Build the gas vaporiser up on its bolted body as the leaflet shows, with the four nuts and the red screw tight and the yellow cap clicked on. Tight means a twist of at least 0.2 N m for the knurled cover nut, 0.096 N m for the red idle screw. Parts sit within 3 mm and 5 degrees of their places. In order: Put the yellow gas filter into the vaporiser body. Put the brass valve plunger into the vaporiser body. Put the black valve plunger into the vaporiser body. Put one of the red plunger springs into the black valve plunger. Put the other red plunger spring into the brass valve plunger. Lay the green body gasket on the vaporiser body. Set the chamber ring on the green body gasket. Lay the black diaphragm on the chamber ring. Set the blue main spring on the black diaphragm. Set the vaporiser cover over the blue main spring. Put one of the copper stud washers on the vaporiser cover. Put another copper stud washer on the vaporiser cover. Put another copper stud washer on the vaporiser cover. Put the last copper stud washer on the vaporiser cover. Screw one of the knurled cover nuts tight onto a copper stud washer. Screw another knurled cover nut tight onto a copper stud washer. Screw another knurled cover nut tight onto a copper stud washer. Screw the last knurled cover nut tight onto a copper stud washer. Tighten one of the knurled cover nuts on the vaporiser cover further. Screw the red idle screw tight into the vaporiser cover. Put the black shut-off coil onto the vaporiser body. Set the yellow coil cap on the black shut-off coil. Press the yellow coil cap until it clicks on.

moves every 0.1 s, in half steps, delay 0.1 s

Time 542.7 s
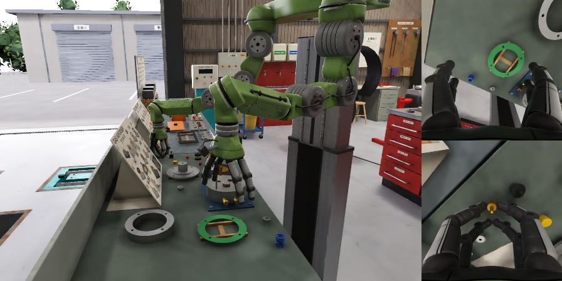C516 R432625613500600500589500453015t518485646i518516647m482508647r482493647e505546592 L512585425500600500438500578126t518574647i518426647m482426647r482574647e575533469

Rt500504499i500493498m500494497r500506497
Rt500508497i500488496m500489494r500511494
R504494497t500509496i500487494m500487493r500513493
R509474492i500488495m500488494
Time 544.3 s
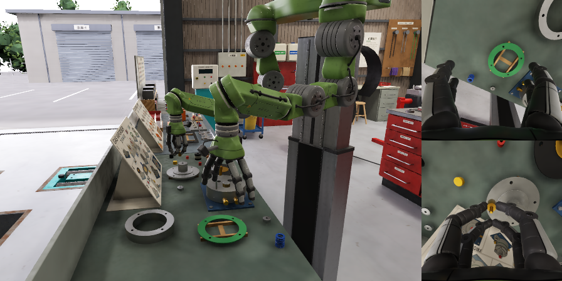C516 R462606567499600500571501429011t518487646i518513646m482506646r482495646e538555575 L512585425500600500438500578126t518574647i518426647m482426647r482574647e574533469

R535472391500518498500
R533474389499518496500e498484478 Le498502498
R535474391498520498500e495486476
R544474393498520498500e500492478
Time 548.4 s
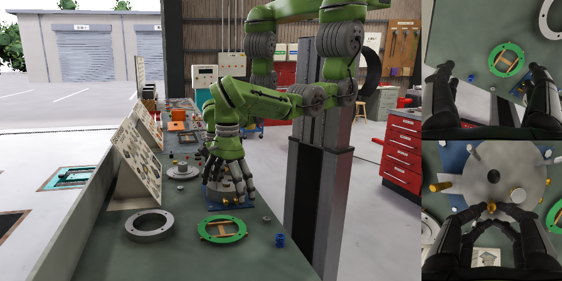C516 R504610504499600500527500404013t518486647i518515647m482508647r482494647e548560566 L512585425500600500438500578126t518574647i518426647m482426647r482574647e574532469

R502510502
R502506502t500502499
R500502502i500497499
R500502502
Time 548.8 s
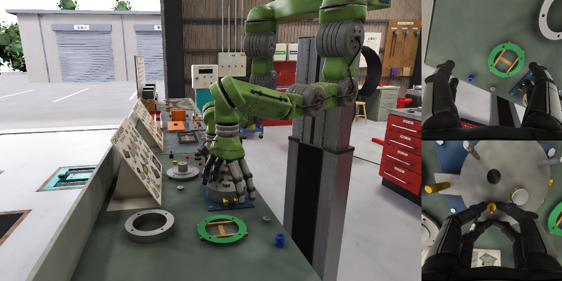C516 R504612504499600500527500404013t518486647i518515647m482508647r482494647e549561566 L512585425500600500438500578126t518574647i518426647m482426647r482574647e574532469

Rt500503498i500496498
Rt500503499
Rt500500499i500499498m500501499r500499499
Rt500493499i500506499m500510499r500489499
Rt500487500i500512500m500515500r500478499
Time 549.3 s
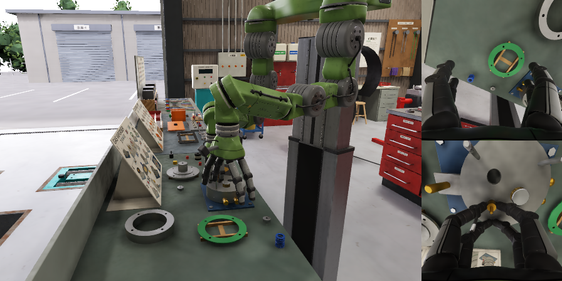C516 R504612504499600500527500404013t518486646i518515646m482508646r482494647e549561566 L512585425500600500438500578126t518574647i518426647m482426647r482574647e574532469

R502500502500498500500t500487500i500512501r500479500
R502494502i500506501m500508501r500483500
R502464502t500495501r500497501
R501430504500498500500t500502501i500498501r500503501
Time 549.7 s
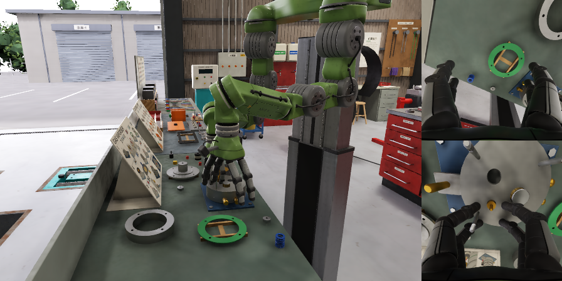C516 R504612504499600500527500404037t518472646i518526646m482522646r482473646e549561566 L512585425500600500438500578126t518574647i518426647m482426647r482574647e574532469

R495410515500482500500m500501500r500504500
R486414531500462500500t500505500r500503500
R464448554500446500500t500503499i500494499m500495499r500505499
R443488573502440500500t500502500i500500499m500501500r500501500
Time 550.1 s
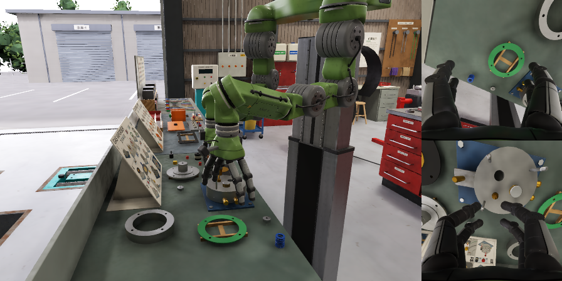C516 R503596507499600499539500408034t518474647i518524647m482524647r482475646e548555566 L512585425500600501438499578126t518574647i518426647m482426647r482574647e574532469

R420510569502436500500i500501500m500501500
R405514558502436500500
R405514558502436500500
R416514570500436502500
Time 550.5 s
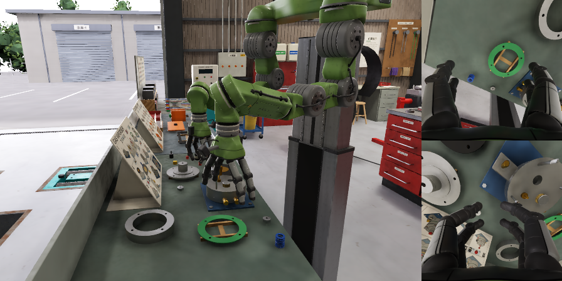C516 R488596519500600499575499434031t518476647i518523647m482523646r482476646e545551568 L512585425500600500438499578126t518574647i518426647m482426647r482574647e574532469

R431512585500436502500
R446512598500436502500
R458512606500436502500
R464512607501436504500
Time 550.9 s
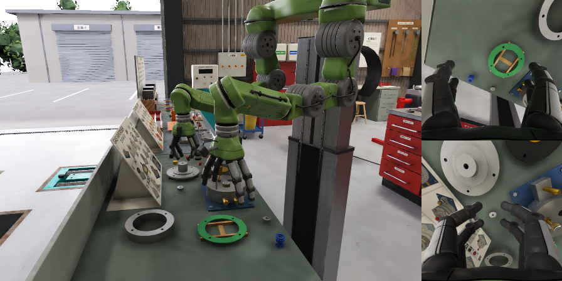C516 R472599535501600499596499473031t518476647i518524647m482524646r482476646e541549569 L512585425500600500438499578126t518574647i518426647m482426647r482574647e575532469

R471514610501436504500e500486520 Le498502498
R475514611502438502500
R483516611502438502500
R490516612502436502500
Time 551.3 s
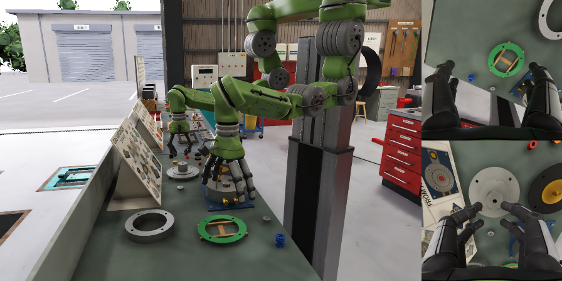C516 R466602558501600499598500518031t518476647i518524647m482524646r482476646e541547574 L512585425500600500438500578126t518574647i518426647m482426647r482574647e574532469

R496516613500436502500
R496514613500436502500
R492518612502436500500
R481516610502436502500
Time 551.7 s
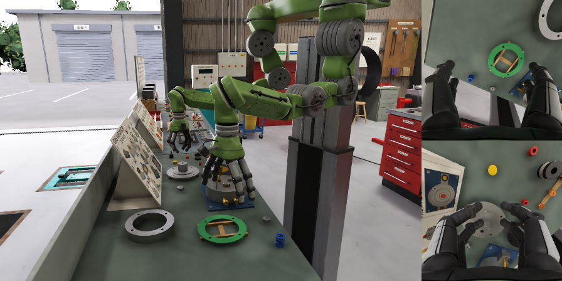C516 R464606580500600498581501559031t518476647i518524647m482524646r482476646e541545578 L512585425500600500438499578126t518574647i518426647m482426647r482574647e574533469

R470516606502436502500
R461516604502438502500
R457516600502440502500
R458516594502442502500
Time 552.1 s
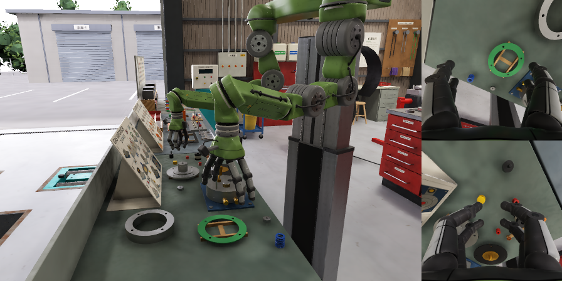C516 R458609602501600499547500589031t518476647i518524647m482524646r482476646e532544583 L512585425500600500438499578126t518574647i518426647m482426647r482574647e574533469

R471522567502454502500
R485528538502470502500
R497520515500484502500
R501506504
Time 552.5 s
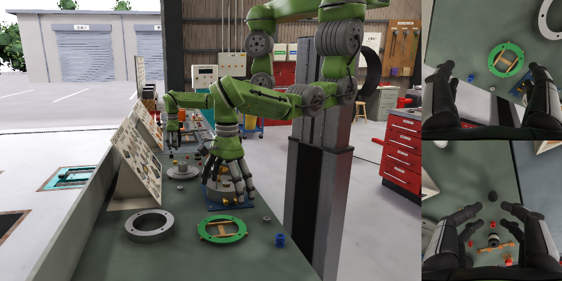C516 R451614617501600500516500599031t518476647i518524647m482524646r482476646e523542590 L512585425500600500438500578126t518574647i518426647m482426647r482574647e575533469

hold
hold
hold
hold
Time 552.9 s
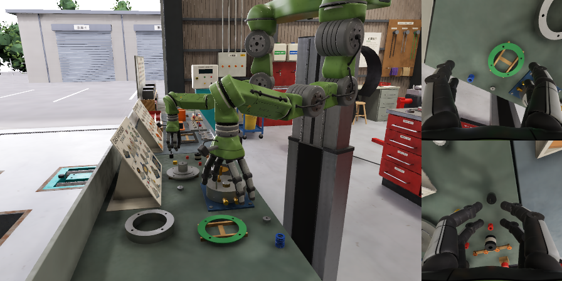C516 R451615617500600500513500599031t518476647i518524647m482524646r482476646e522542590 L512585425500600500438500578126t518574647i518426647m482426647r482574647e574533469

hold
R502498498
hold
hold
hold
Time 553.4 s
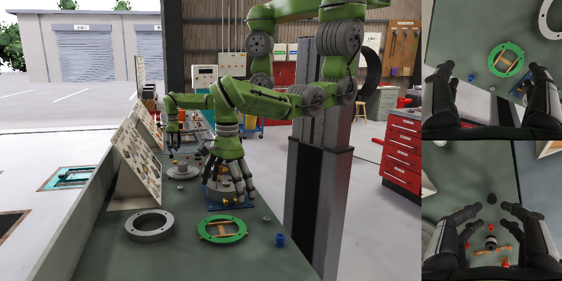C516 R451615617500600500513500599031t518476647i518524647m482524646r482476646e522542590 L512585425500600500438500578126t518574647i518426647m482426647r482574647e574533469

R502520500
R500542502
R502546502
R502534502
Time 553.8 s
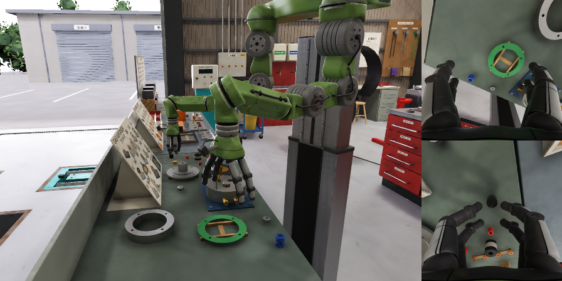C516 R451621617501600500513500599031t518476647i518524647m482524646r482476646e522544590 L512585425500600500438500578126t518574647i518426647m482426647r482574647e574533469

R504518499
hold
hold
hold
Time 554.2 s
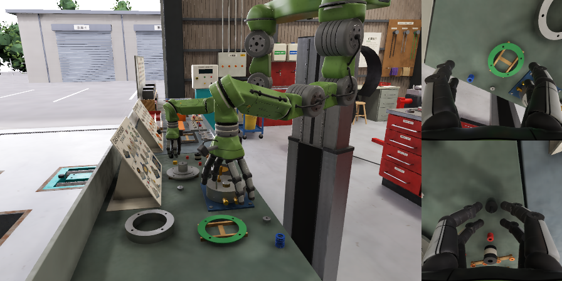C516 R451624617500600500513500599031t518476647i518524647m482524646r482476646e521545590 L512585425500600500438500578126t518574647i518426647m482426647r482574647e574533469

R502498500
hold
Rt500505500i500495500m500495500r500504500
hold
Rt500505500i500495500m500495500r500504500
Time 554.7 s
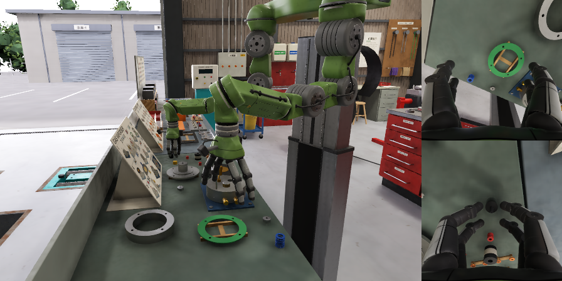C516 R451624617500600500513500599026t518479647i518521647m482521646r482478646e521545590 L512585425500600500438500578126t518574647i518426647m482426647r482574647e574533469

Rt500505500i500495500m500495500r500504500
Rt500505500i500495500m500495500r500504500
Rt500500499i500499500m500495500r500504500
Rt500499499m500495500r500504500
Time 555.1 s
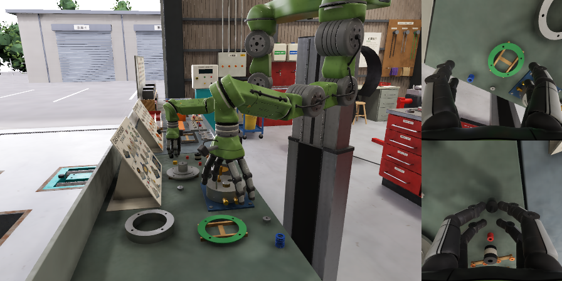C516 R451624617500600500513500599019t518483647i518518647m482515647r482483646e521545590 L512585425500600500438500578126t518574647i518426647m482426647r482574647e574533469

Rm500495500r500504500
Rm500495500r500504500
Rm500495500r500504500
Rm500495500r500504500
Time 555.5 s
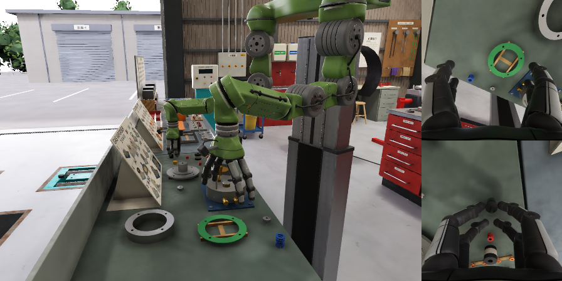C516 R451624617500600500513500599020t518482646i518518647m482510647r482487646e521545590 L512585425500600500438500578126t518574647i518426647m482426647r482574647e574533469

Rm500495500r500505500
Rr500505500
Rr500505500
Rt500501500i500496499m500497499r500502499
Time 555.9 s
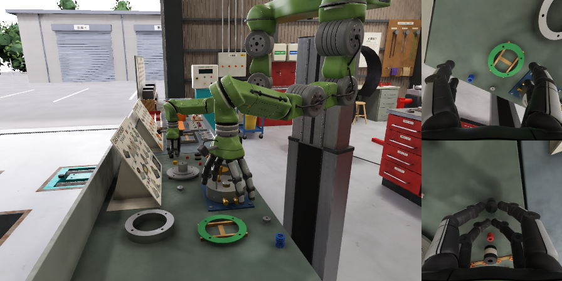C516 R451624617500600500513500599020t518482646i518518647m482506647r482492647e521545590 L512585425500600500438500578126t518574647i518426647m482426647r482574647e574533469

Rt500505499i500491497m500492496r500507497
Rt500504499i500492498m500493497r500505497
Rt500505498m500493497r500506497
R505486495m500493497
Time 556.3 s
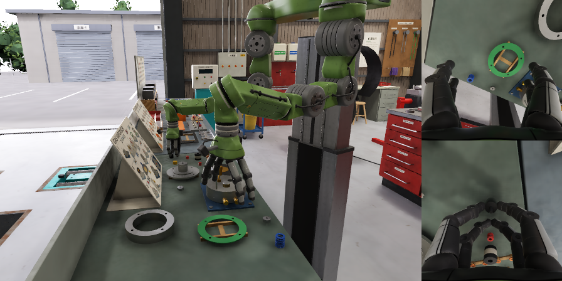C516 R451624617500600500513500599018t518482646i518516647m482505647r482492646e521545590 L512585425500600500438500578126t518574647i518426647m482426647r482574647e574533469

R510464490i500493498
R522454469502498500500m500492497
R542458436t500505499i500492497r500507497
R556468411500496500500t500506498i500490496m500490495r500509496
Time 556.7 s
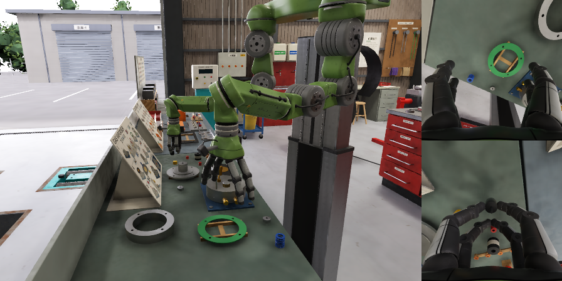C516 R453618613500600501512499599018t518483646i518516647m482504647r482492646e525544588 L512585425500600500438500578126t518574647i518426647m482426647r482574647e574533469

R556470401t500507498i500489496m500489495r500510496
R541470398500496498500t500508497i500488496m500488494r500512495
R520470394500496498500t500509496i500487495m500487493r500513494
R503472391t500510496
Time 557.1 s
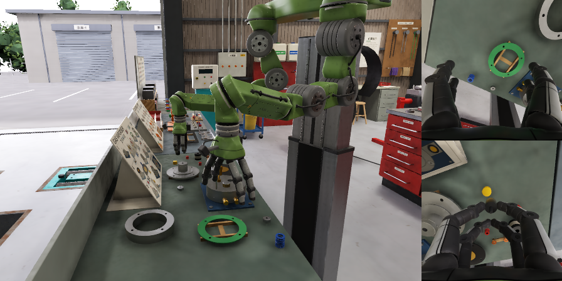C516 R463612593500600501510499600017t518483646i518516647m482504646r482493646e538545580 L512585425500600500438500578126t518574647i518426647m482426647r482574647e574533469

R494474389498498498500t500509497
R496474389498496498500
R500474388498496500500
R508474388498496500500
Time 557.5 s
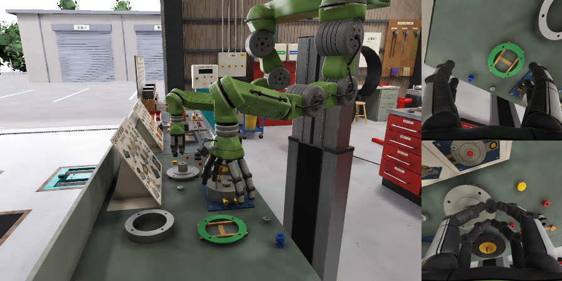C516 R462607570500600501508499600017t518483646i518516647m482504646r482493646e539544576 L512585425500600500438500578126t518574647i518426647m482426647r482574647e574533469

R516476387
R523478389498496500500
R530482392
R538482395498496500500
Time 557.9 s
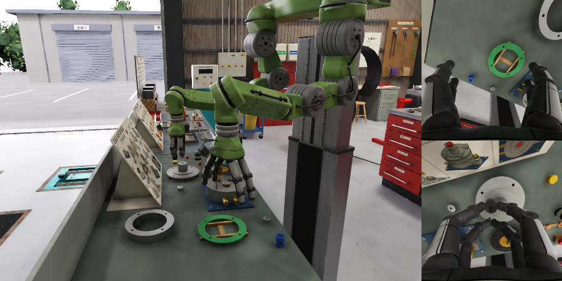C516 R465602547500600501505499600017t518483646i518516647m482504646r482493646e539543572 L512585425500600500438500578126t518574647i518426647m482426647r482574647e574533469

R547480397498496498500
R556480403
R568480413498496498500
R583482426
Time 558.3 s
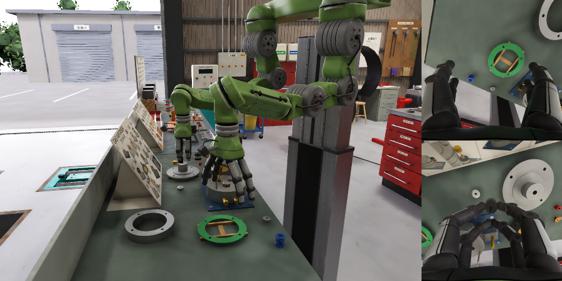C516 R475598527500600501503499600017t518483646i518516647m482504646r482493646e540542567 L512585425500600500438500578126t518574647i518426647m482426647r482574647e574533469

R595482442498496500500
R605482463
R611482484500496498500
R613484496e547506542
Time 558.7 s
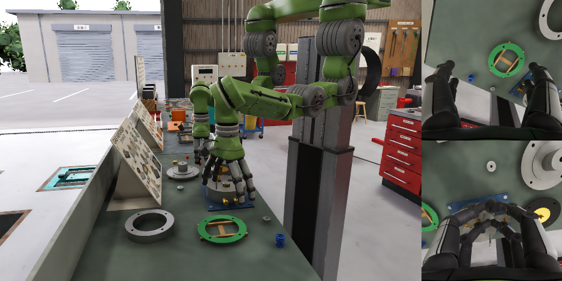C516 R495595516499600501501499600017t518483646i518516647m482504646r482493646e548543569 L512585425500600500438500578126t518574647i518426647m482426647r482574647e574533469

R614484498500496498500e541506543
R607486483e527504531
R596488459500496498500e505502507
R572518453
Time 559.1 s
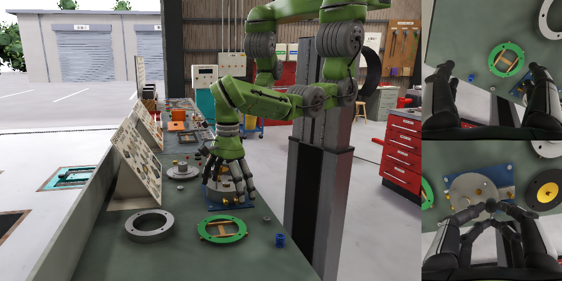C516 R517591513499600501498499600017t518483646i518516647m482504646r482493646e556543577 L512585425500600500438500578126t518574647i518426647m482426647r482574647e574533469

R542560467500496498500
R517582484
R505574497
R502548502
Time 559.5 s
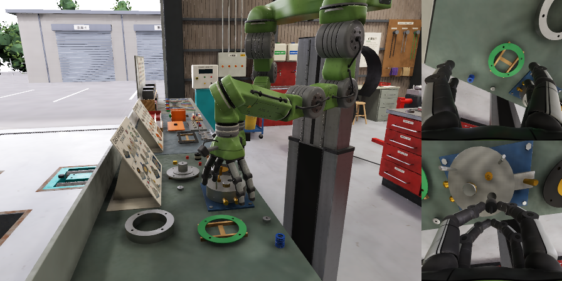C516 R525603506500600501496499600017t518483646i518516647m482504646r482493646e556549576 L512585425500600500438500578126t518574647i518426647m482426647r482574647e574533469

R501522504
hold
R500500502
hold
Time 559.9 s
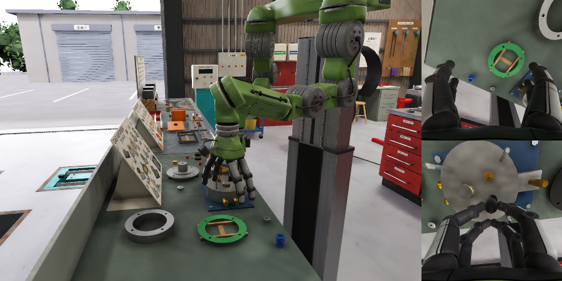C516 R525607507500600500496500600017t518483646i518516647m482504646r482493646e556551577 L512585425500600500438500578126t518574647i518426647m482426647r482574647e574533469

hold
R496504503
R495508505
R497508505
R500506502
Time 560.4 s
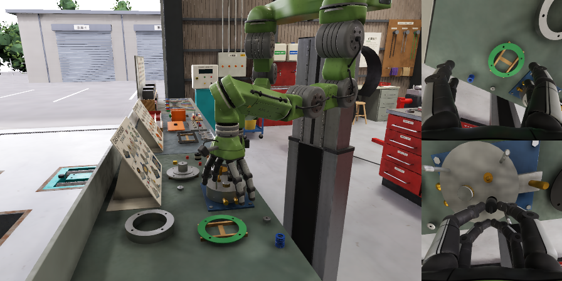C516 R524608507500600500496500600017t518483646i518516647m482504646r482493646e556552577 L512585425500600500438500578126t518574647i518426647m482426647r482574647e574533469

R500508502
R502510502
hold
hold
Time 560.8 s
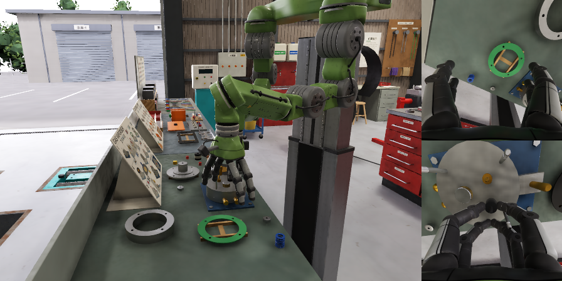C516 R524610507500600500496500600017t518483646i518516647m482504646r482493646e556552577 L512585425500600500438500578126t518574647i518426647m482426647r482574647e574533469

hold
R500506502t500505498i500494498m500493497r500507497
R500512500t500499500i500499500m500499500r500501500
R502510500i500501500m500501500r500499500
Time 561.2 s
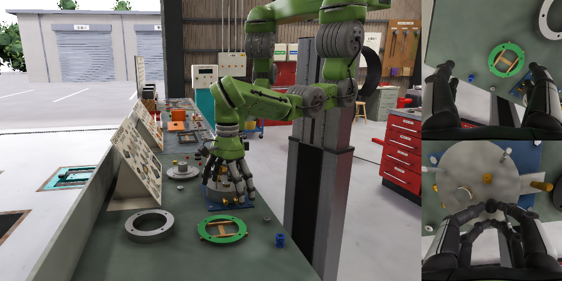C516 R524611507500600500496500600017t518483646i518516647m482504646r482492646e556552577 L512585425500600500438500578126t518574647i518426647m482426647r482574647e574533469

hold
R502502502i500499500
Ri500499500
Rr500501500
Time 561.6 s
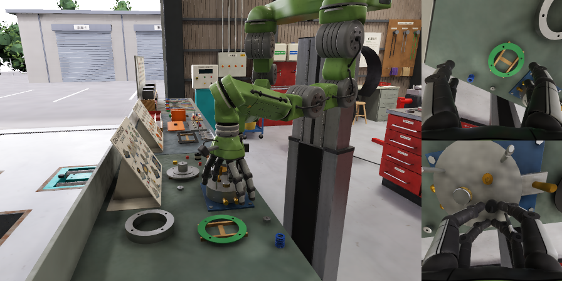C516 R524612507500600500496500600020t518482646i518517647m482505647r482491646e556553577 L512585425500600500438500578126t518574647i518426647m482426647r482574647e574533469

Rt500498500i500502500m500502500r500498500
Rt500490500i500508500m500512500r500488500
R500502502500498498500t500490500i500511500m500518500r500485500
Rt500494500i500511500m500519500r500484500
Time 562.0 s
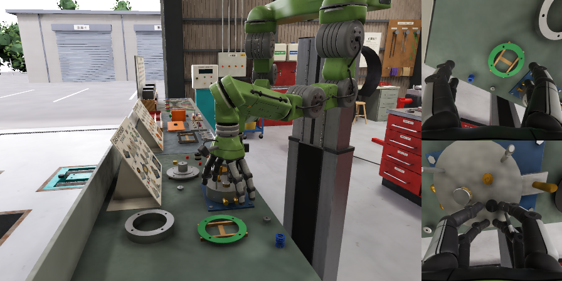C516 R524612507500600500496500600029t518476646i518521646m482511646r482486646e556553577 L512585425500600500438500578126t518574647i518426647m482426647r482574647e574533469

R502494502t500497500i500509500m500515500r500488500
R503464504t500501500i500502500m500508500r500494500
R501428504i500498500m500497500r500502500
R493402505t500505499i500491498m500489498r500510498
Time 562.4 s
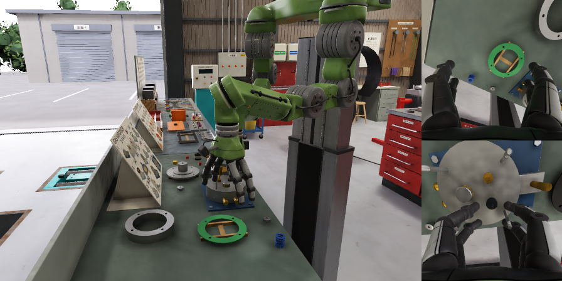C516 R524608507500600500495500600040t518472646i518529646m482528646r482473646e556552577 L512585425500600500438500578126t518574647i518426647m482426647r482574647e574533469

R482402512500502500500t500503500i500497500m500497500r500503500
R453438530t500502500i500498500m500499500r500501500
R421482544t500505499i500494499m500495499r500505499
R401510546t500501500i500500501m500500501r500500501
